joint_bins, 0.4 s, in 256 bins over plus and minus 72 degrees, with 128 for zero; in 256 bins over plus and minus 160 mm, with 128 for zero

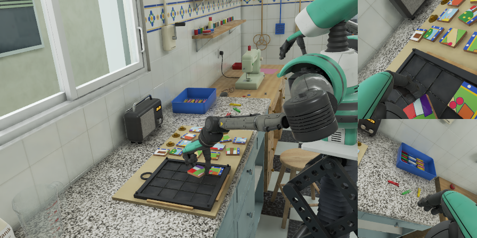R joints 93 99 -45 144 -80 91 -133, 295 -280 332, 0 -1 -100, 100 0 0, 96, tips 15 -12 123, 21 106 124, 4 106 125, -13 107 122, -28 104 102. L joints 80 119 -99 136 62 -37 28, 317 403 67, 0 0 -100, -100 2 0, 51, tips 15 -13 124, 24 -79 126, 7 -80 125, -10 -42 58, -22 -41 52. Torso joints 316. Base. Camera -341 1153 638, 66 -67 -36, -73 -68 -8

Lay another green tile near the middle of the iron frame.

128 128 128 128 128 128 128 255 128 128 128 128 128 128 128 128 128 128 128 128 128 128 128 135 127 119 124 104 117 167 97 128 128 128 128 128 128 128 128 128 128 128 128 128 128 128 127 128 128 128
